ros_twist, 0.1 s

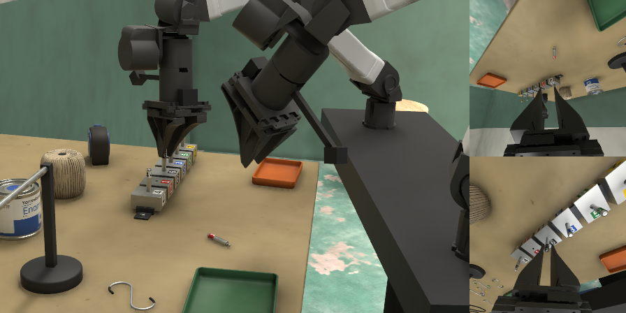R 497 -53 70, -3 18 -98, -85 -52 -6, 14. L 355 178 139, 44 -44 -78, 71 70 0, 24. Camera 419 1121 461, -4 -95 -32, -100 2 4

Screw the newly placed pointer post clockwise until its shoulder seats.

right_twist: {linear: {x: -0.004, y: -0.001, z: 0.000}, angular: {x: 0.06, y: 0.01, z: -1.73}}
right_gripper: {position: 0.000}
left_twist: {linear: {x: 0.000, y: 0.000, z: 0.000}, angular: {x: 0.00, y: 0.00, z: 0.00}}
left_gripper: {position: 0.024}
